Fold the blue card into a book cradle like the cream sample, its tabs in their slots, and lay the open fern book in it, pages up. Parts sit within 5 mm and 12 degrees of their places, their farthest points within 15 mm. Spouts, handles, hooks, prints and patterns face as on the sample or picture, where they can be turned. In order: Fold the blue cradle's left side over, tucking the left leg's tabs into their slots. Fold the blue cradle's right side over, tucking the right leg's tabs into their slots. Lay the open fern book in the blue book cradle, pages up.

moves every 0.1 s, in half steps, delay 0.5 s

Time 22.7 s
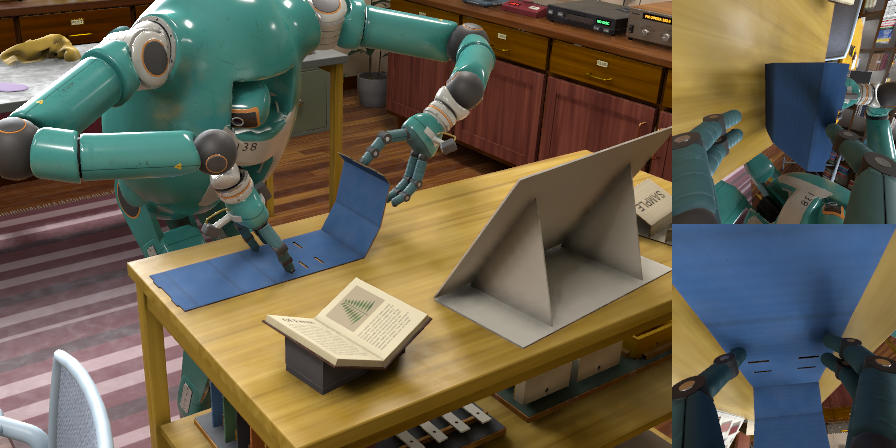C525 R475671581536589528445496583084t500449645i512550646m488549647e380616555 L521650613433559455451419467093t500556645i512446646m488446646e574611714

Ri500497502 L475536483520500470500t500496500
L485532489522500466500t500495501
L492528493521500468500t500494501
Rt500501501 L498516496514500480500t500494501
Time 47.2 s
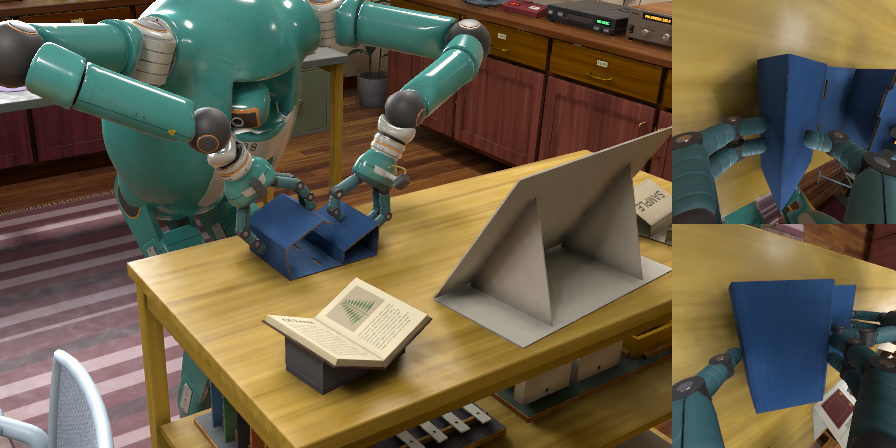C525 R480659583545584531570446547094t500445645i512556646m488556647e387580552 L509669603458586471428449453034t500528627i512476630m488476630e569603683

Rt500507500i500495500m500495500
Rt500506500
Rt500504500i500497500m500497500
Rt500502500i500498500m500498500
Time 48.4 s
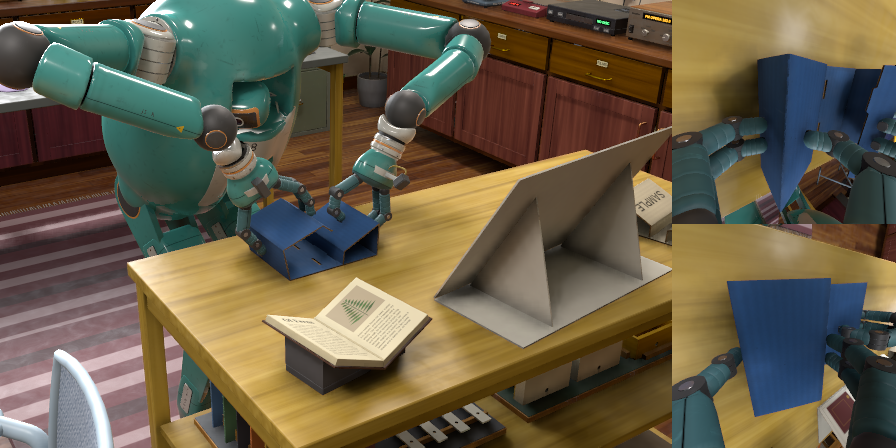C525 R480660582545584530570446547090t500447646i512554647m488554647e387580552 L509669603458586471428449453034t500528627i512476630m488476630e569603683

R467464474508500486500
R466464475
R466468475501500498500
R467474476t500499500
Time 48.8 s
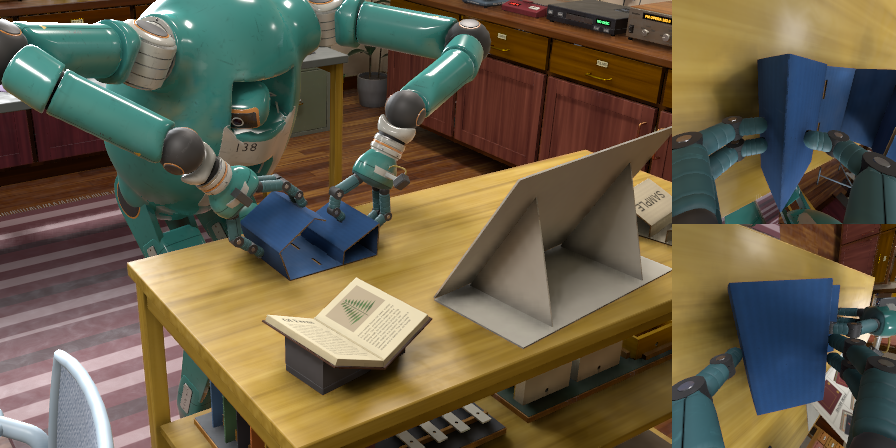C525 R477658581561568540557427537094t500445646i512556646m488556647e377580557 L509669603458586471428449453034t500528627i512476630m488476630e569603683

R480484486
hold
Rt500499500
hold
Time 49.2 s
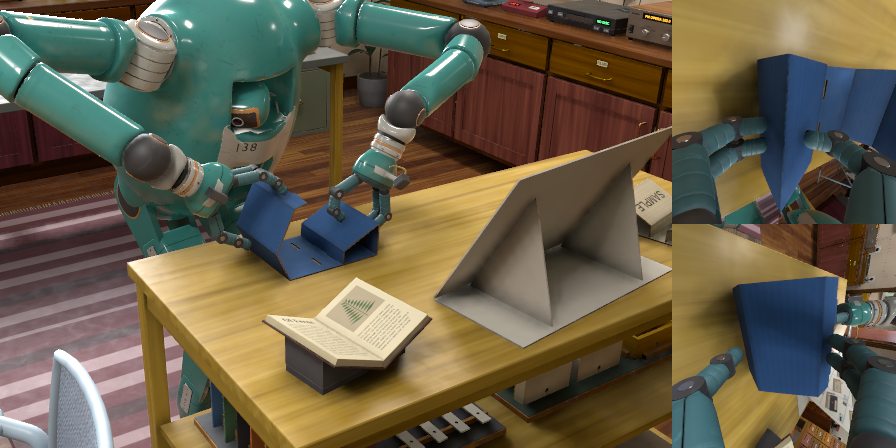C525 R470650576568559544549419532093t500445646i512555646m488555647e369576563 L509669603458586471428449453034t500528627i512476630m488476630e569603683

hold
hold
R491508492
R486516487
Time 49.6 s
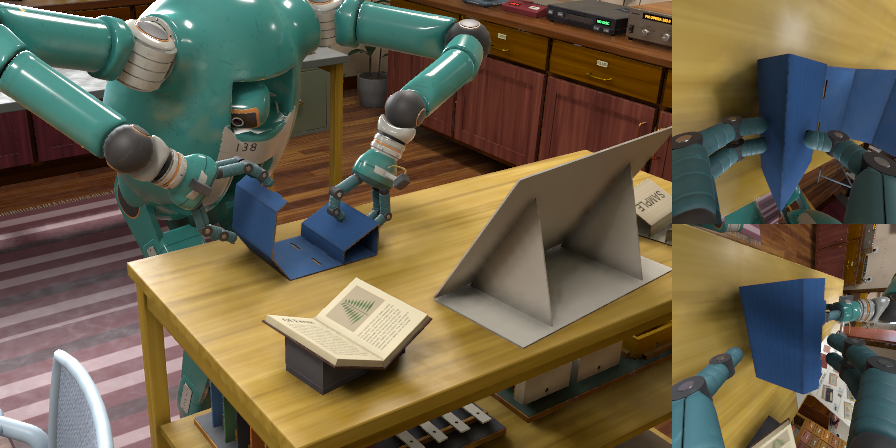C525 R465646573568559544549419532093t500445646i512555646m488555647e365573567 L509669603458586471428449453034t500528627i512476630m488476630e569603683

R508520502
R537522524499500502500
R555524537495500509500
R558526539492500514500
R549526531488498521500
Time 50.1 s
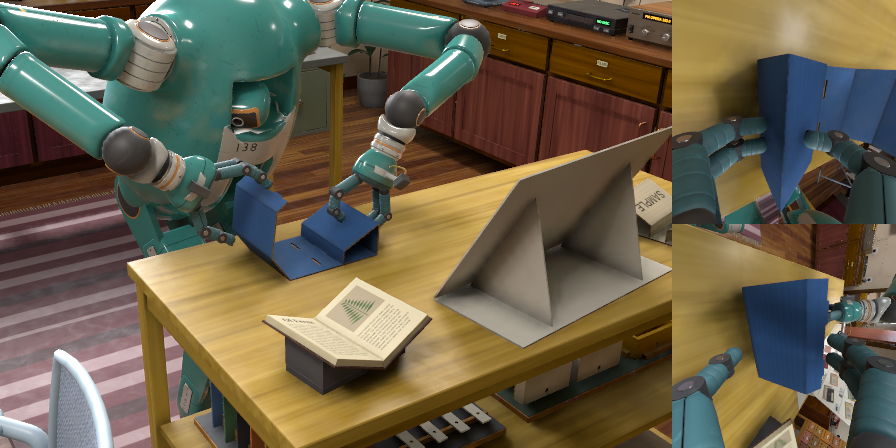C525 R464648572568559544549419532094t500444646i512555646m488555647e365573567 L509669603458586471428449453034t500528627i512476630m488476630e569603683

R537528524483498525500
R526526515482500527500
R517524510482502527500
R511518504486502520500m500498500
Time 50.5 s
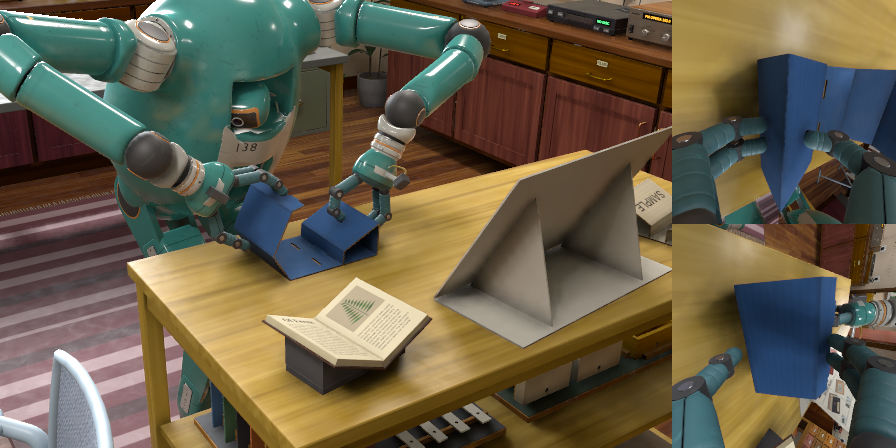C525 R472652577565562543552422534094t500444646i512555646m488556647e370576562 L509669603458586471428449453034t500528627i512476630m488476630e569603683

hold
R501504498
Rm500497500
R499502497499500502500t500501500
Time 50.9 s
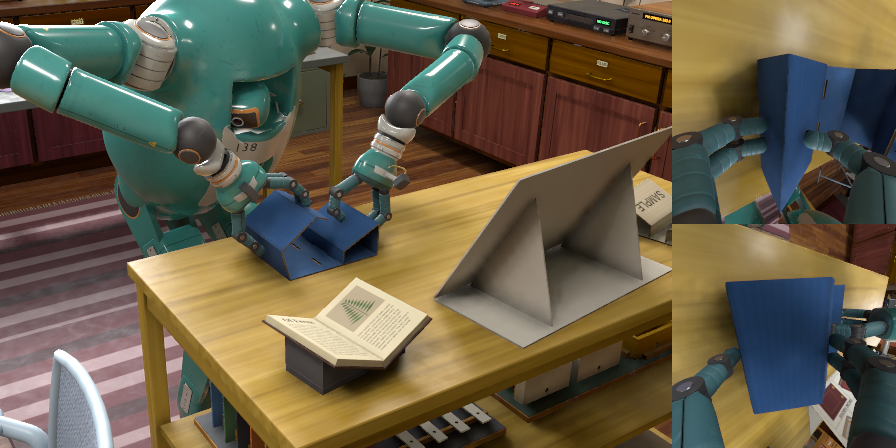C525 R479658582552578535565437543096t500443645i512556646m488557647e380581555 L509669603458586471428449453034t500528627i512476630m488476630e569603683

Rt500502500i500498500
R501502498500500500500
Ri500498501
R502508501494500510500t500504501i500496501m500496501
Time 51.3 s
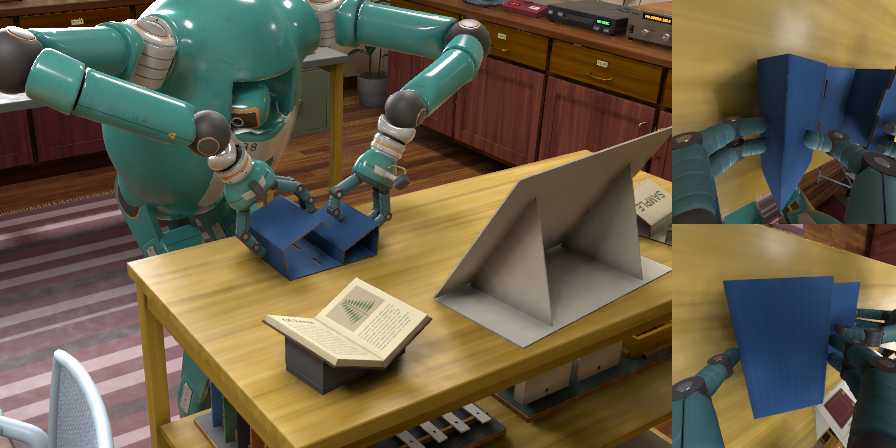C525 R480660582548582531569443545096t500443645i512556646m488556646e385582553 L509669603458586471428449453034t500528627i512476630m488476630e569603683

R502520504482498527500t500507501i500493501m500493501e555502481
R506524506476498537500t500510501i500491501m500490501 Le497496494
R509522505476498537500
R509518505477500531500t500508500i500493500m500493500
R509514505481500524500t500507500i500494500m500494500
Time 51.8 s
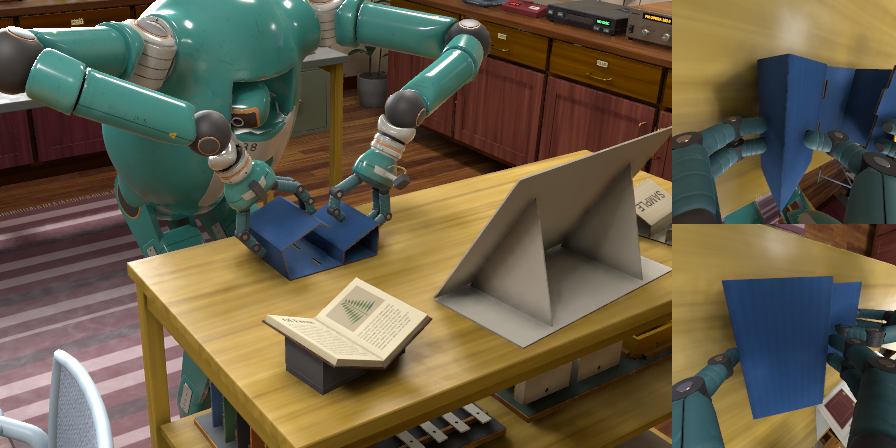C525 R480660582547583531569444545095t500444645i512556646m488556646e385582553 L509669603458586471428449453034t500528627i512476630m488476630e569603683

R509510505485500521500t500508500i500494500m500494500
R509508505489500519500t500509500i500493500m500493500
R509508505491498516500t500509499i500493499
R507508504493498512500t500510499i500493499m500493499
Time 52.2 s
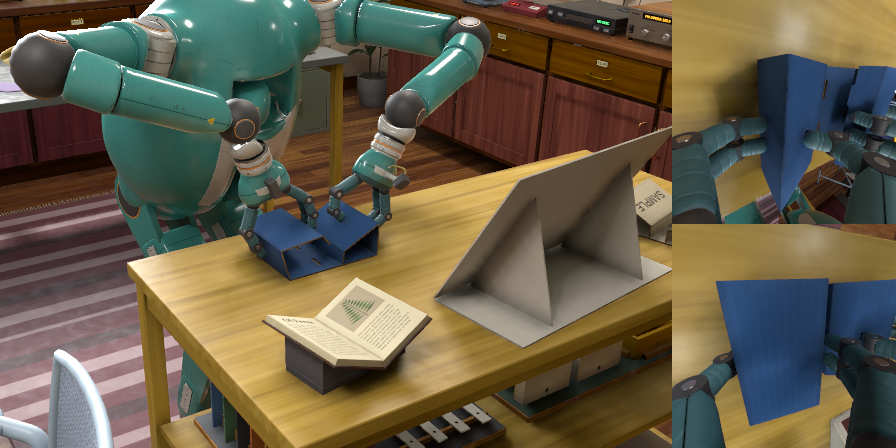C525 R481664583526595518579468552083t500450646i512550647m488550647e400583548 L509669603458586471428449453034t500528627i512476630m488476630e569601683

R505506503494500510500
R505504503496500507500t500506500i500497500m500497500
R505504503497498505500t500504500i500499500m500499500
Rt500503500i500501500m500501500
